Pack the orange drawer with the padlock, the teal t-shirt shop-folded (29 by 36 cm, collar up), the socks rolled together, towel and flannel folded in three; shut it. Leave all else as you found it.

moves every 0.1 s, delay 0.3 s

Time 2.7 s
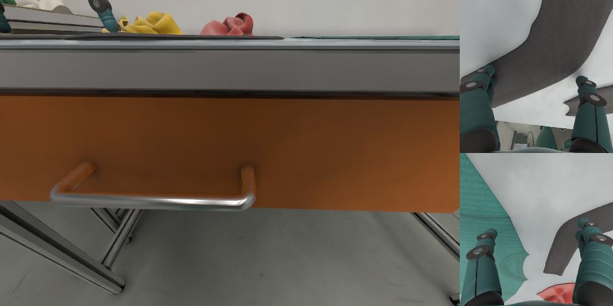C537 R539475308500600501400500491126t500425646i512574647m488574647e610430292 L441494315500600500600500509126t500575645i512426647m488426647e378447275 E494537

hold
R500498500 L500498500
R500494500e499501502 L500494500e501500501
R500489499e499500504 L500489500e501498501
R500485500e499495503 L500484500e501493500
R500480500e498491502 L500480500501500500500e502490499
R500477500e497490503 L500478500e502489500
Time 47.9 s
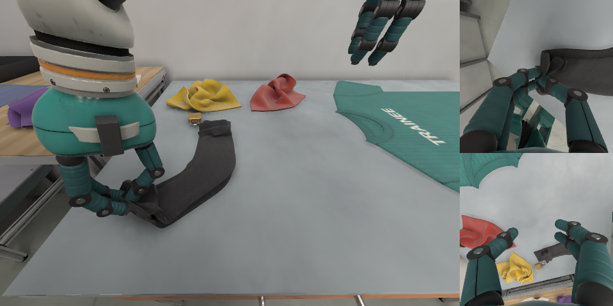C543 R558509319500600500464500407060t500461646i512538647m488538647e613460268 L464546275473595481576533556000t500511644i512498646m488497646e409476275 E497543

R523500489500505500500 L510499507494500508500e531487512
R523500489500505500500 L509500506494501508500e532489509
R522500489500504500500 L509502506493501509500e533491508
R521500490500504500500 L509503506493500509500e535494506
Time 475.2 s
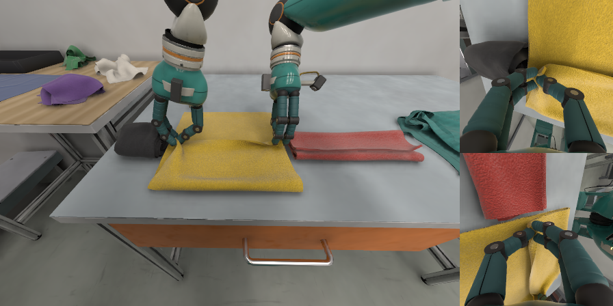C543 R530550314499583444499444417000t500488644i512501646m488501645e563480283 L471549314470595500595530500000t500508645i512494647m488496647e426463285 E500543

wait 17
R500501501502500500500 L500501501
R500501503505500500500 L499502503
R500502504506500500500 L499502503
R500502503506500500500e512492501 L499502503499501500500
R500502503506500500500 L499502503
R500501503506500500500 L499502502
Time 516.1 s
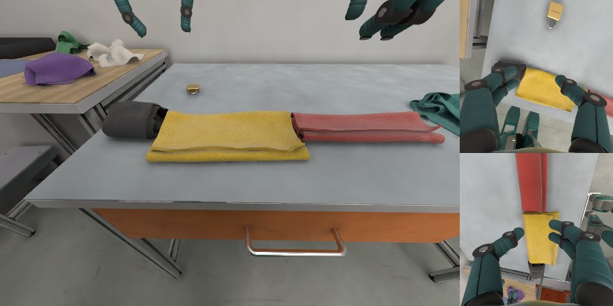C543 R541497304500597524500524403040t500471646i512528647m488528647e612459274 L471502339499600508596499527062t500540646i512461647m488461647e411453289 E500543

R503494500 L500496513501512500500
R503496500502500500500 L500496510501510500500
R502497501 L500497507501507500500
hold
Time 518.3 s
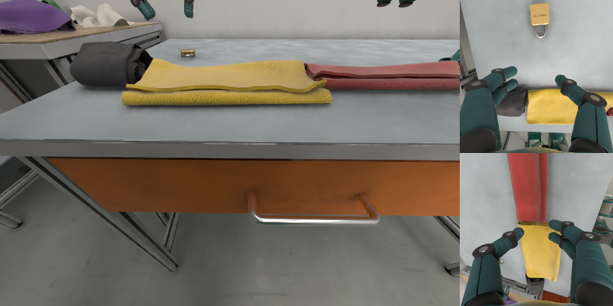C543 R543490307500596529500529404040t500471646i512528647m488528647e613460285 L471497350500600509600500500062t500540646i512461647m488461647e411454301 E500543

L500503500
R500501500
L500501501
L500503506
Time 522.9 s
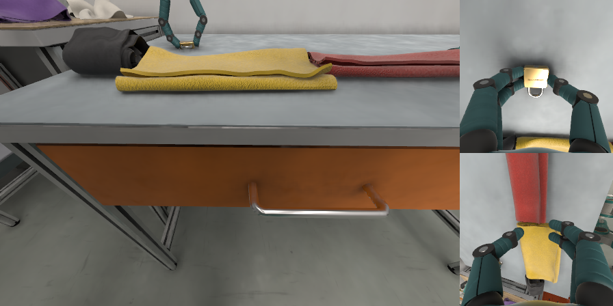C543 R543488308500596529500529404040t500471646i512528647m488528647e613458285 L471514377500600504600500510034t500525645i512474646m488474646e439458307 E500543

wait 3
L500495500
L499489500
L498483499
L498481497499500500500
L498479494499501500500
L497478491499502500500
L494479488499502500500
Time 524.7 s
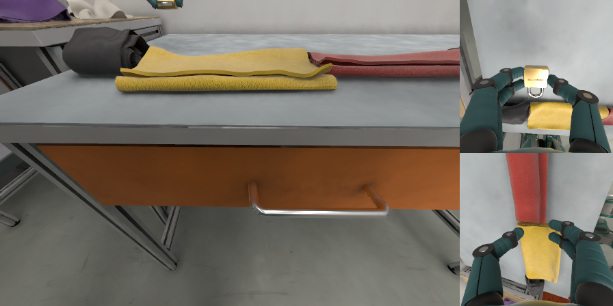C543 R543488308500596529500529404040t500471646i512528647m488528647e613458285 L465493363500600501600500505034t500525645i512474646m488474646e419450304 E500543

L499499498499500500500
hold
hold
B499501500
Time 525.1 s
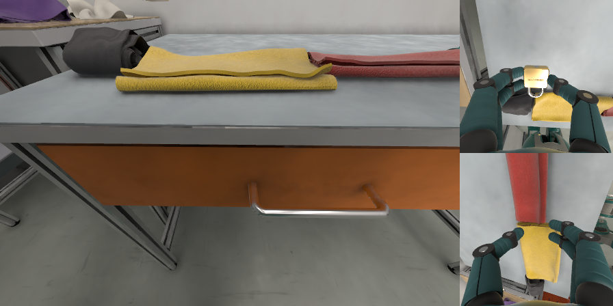C543 R543488308500596529500529404040t500471646i512528647m488528647e613458285 L464491358500600500600500505034t500525645i512474646m488474646e415449303 E500543

B495501500
B487502500
B477503500
B467505500
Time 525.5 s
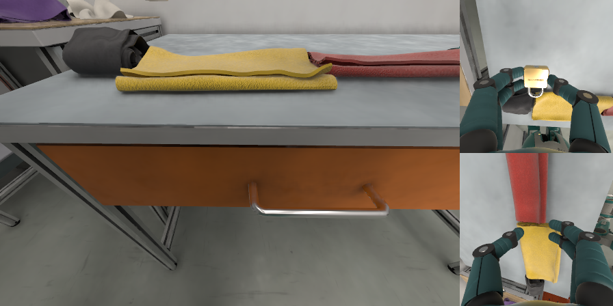C543 R543488308500596529500529404040t500471646i512528647m488528647e613458285 L464491358500600500600500505034t500525645i512474646m488474646e415449302 E500543

B459506500
B452507500
Lt500475490m500522492 B446508500
B441509501
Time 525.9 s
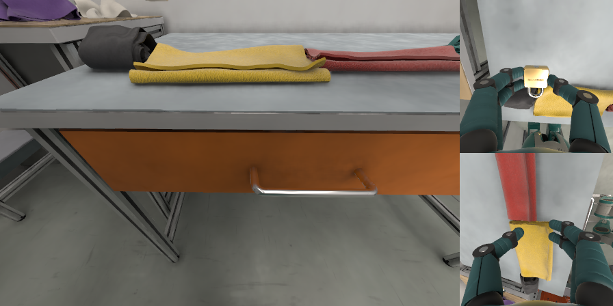C543 R543488308500596529500529404040t500471646i512528647m488528647e613458283 L464491358500600500600500505034t500525645i512474646m488474646e415449300 E500543

B437509501
B434510500
B433510500
B433510500
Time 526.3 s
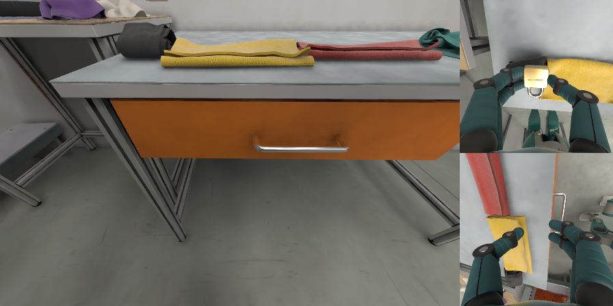C543 R543488308500596529500529404040t500471646i512528647m488528647e613458282 L464491358500600500600500505034t500525645i512474646m488475646e415449299 E500543

B435509500
B438509500
B442509500
B447508500
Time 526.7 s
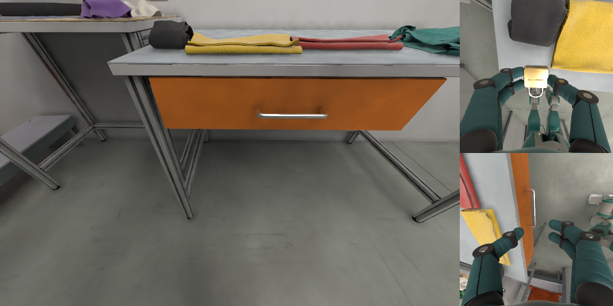C543 R543488308500596529500529404040t500471646i512528647m488528647e613458282 L464491358500600500600500505034t500525645i512474646m488475646e415449300 E500543

B454506501
B461505501
B470505500
B479504500
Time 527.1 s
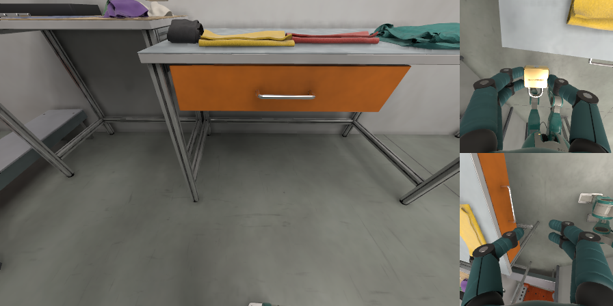C543 R543488308500596530500530404040t500471646i512528647m488528647e613458283 L464490358500600500600500505034t500525645i512474646m488475646e415449301 E500543

B488502500
hold
hold
hold
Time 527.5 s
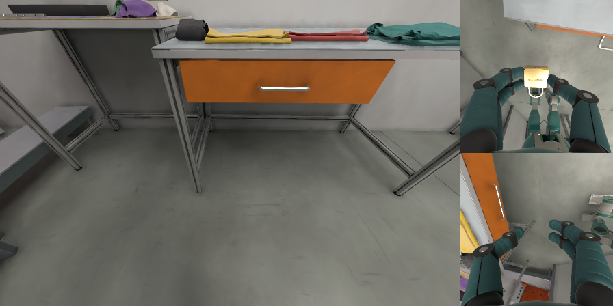C543 R543488308500596530500530404040t500471646i512528647m488528647e613458285 L464490358500600500600500505034t500525645i512474646m488475646e416449303 E500543

hold
hold
hold
hold
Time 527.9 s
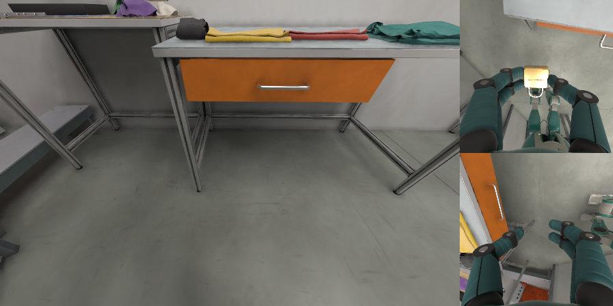C543 R543488308500596529500529404040t500471646i512528647m488528647e613458285 L464491358500600500600500505034t500525645i512474646m488475646e415449303 E500543

hold
E494486
E481458
E465425
E453398
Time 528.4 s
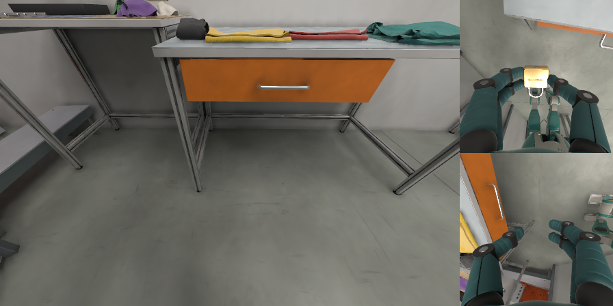C542 R543489308500596529500529404040t500471646i512528647m488528647e613458286 L463491358500600500600500505034t500525645i512474646m488475646e415450302 E500542

E448388
E453398
E466426
hold
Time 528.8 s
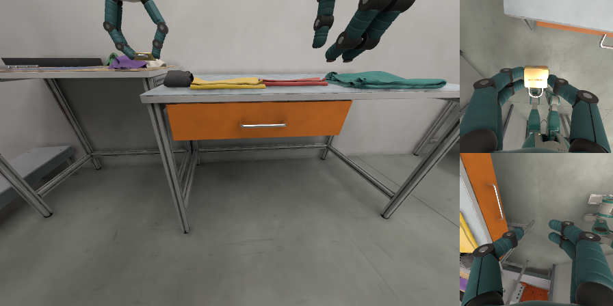C524 R531497310495596529514529405040t500471646i512528647m488528647e603466299 L444499348500600500598500520034t500525645i512474646m488475646e405458287 E491524

hold
hold
hold
hold
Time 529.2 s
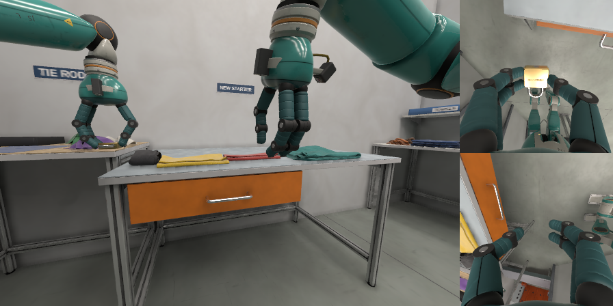C506 R518506314491596528527529408040t500471646i512528647m488528647e591475313 L427508339500600500594500533034t500525645i512474646m488475646e397467272 E483506

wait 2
R499504504502500501500t500498500i500502500m500502500e504496498
R497510510504500501500e507494497
R495516516507500502500e506501497
R494520520509500503500
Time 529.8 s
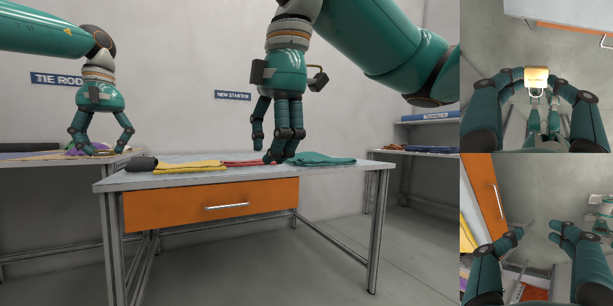C506 R517506314491595528528530409040t500471646i512528647m488528647e591475313 L426508339500600500594500534034t500525645i512474646m488475646e396467272 E483506

R493525523511500504500
R492526526512500504500
R492526526512500504500
R492526526512500504500
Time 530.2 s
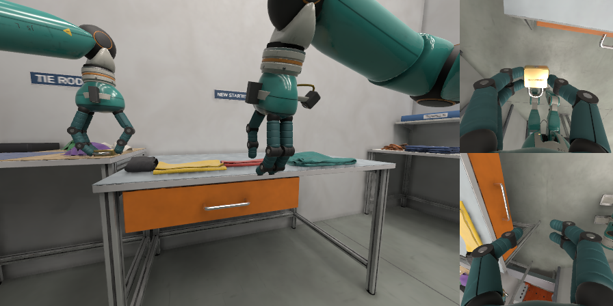C506 R515515324487590541526543414044t500469646i512530647m488530647e594478312 L426508339500600500594500534034t500525645i512474646m488475646e396467272 E483506

R492527526512501504500
R492527527512501504500e501526495
R492527527512500504500e500528493
R492527526512500504500e500525493
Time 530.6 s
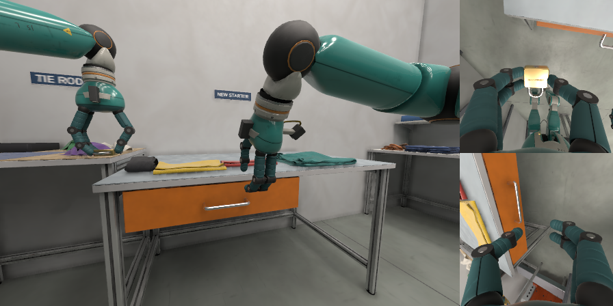C506 R511526335483581556523559422044t500469646i512530647m488530647e595487310 L426508339500600500594500534034t500525645i512474646m488475646e396467272 E483506

R492527526513500504500
R492527526512500504500
R492526525511500504500
R493523523511501504500
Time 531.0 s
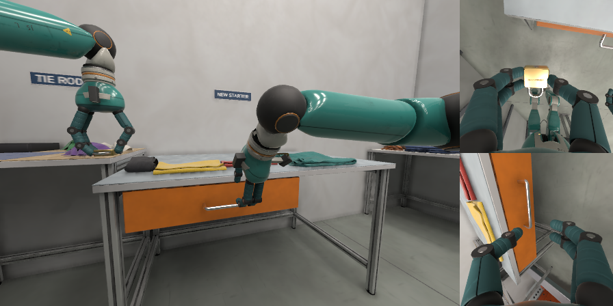C506 R508538347479569570520573434044t500469646i512530647m488530647e594498307 L426508339500600500594500534034t500525645i512474646m488475646e396467272 E483506

R495518518509501503500
R497513512506500502500
R499506507
hold
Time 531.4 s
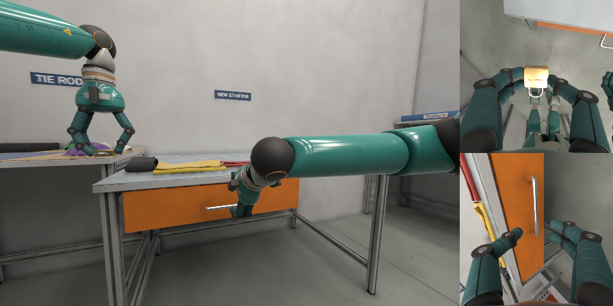C506 R505547357477557579516582445044t500469646i512530647m488530647e592506305 L426508339500600500594500534034t500525645i512474646m488475646e396467272 E483506

hold
hold
R500500500
hold
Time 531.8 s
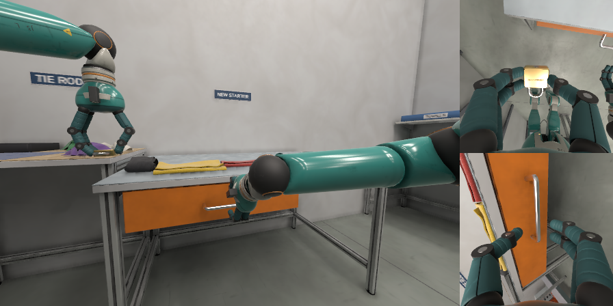C506 R504549359476554581516584448044t500469646i512530647m488530647e592508305 L426508339500600500594500534034t500525645i512474646m488475646e396467272 E483506

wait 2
R500502503t500505500i500495500m500495500
R500504506
R500506509t500505500i500495500m500495500
R500508512t500503499
R499509513t500511497i500491498m500492498
R498509514t500504499i500497499m500497499
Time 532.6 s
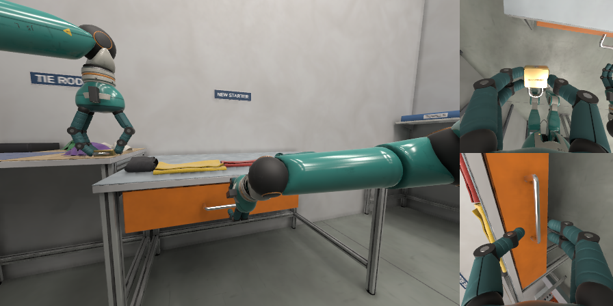C506 R504551362476554581516584448035t500474646i512526647m488525647e591508305 L426508339500600500594500534034t500525645i512474646m488475646e396467272 E483506

R497509514t500510497i500491498m500492498
R497509514t500496502i500503501m500502501
R497510514
R496510513
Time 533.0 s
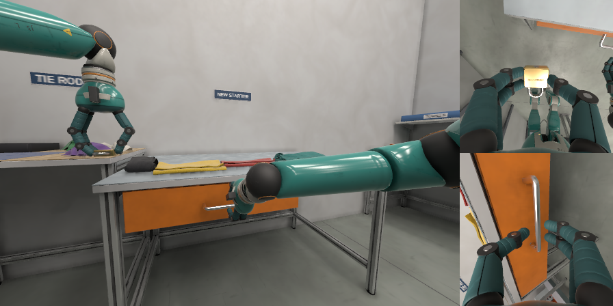C506 R504555368476554580516584448022t500481644i512520645m488520645e589509305 L426508339500600500594500534034t500525645i512474646m488475646e396467272 E483506

R496509512
R497507512
R497506509m500501500
R498504506
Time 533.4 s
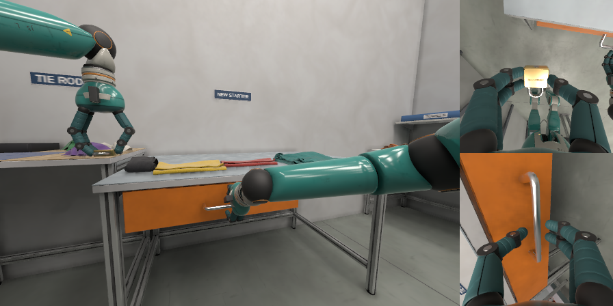C506 R502560374476554581516584448029t500477646i512523647m488522646e585511306 L426508339500600500594500534034t500525645i512474646m488475646e396467272 E483506

R499502504
hold
hold
hold
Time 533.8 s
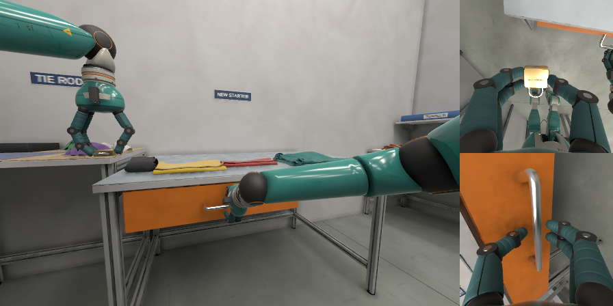C506 R501561377476554580516584448029t500477646i512523647m488523646e583512306 L426508339500600500594500534034t500525645i512474646m488475646e396467272 E483506

Rt500505500i500495500m500496500
hold
Rt500505500i500495500m500496500
Rt500505500i500495500m500495500
Rt500505500i500495500
Rt500505500i500495500m500496500
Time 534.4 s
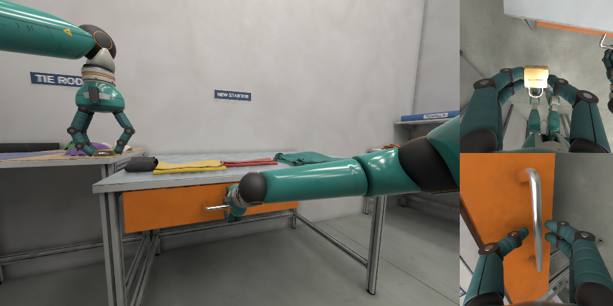C506 R501561377476554580516584448022t500480646i512519647m488520646e583512306 L426508339500600500594500534034t500525645i512474646m488475646e396467272 E483506

Rt500505500i500495500m500495500
Rt500505500i500495500
Rt500505500i500495500m500495500
Rt500505500i500495500m500495500
